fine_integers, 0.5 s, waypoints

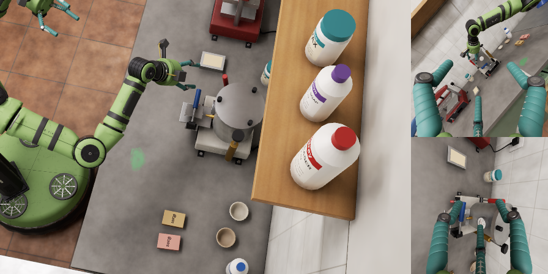R 651 -355 273, 73 -9 -68, 68 9 72, 69. L 395 -39 372, 36 -93 -7, -91 -33 -26, 102. Camera 174 -919 1608, 27 25 -93, 82 -56 9
65094,-35465,27333,16508,17455,6251,6934,39501,-3907,37214,14413,-12895,16086,10200

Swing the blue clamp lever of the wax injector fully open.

67320,-38816,15523,13681,18616,2756,6934,39500,-3914,37214,14405,-12896,16085,10198
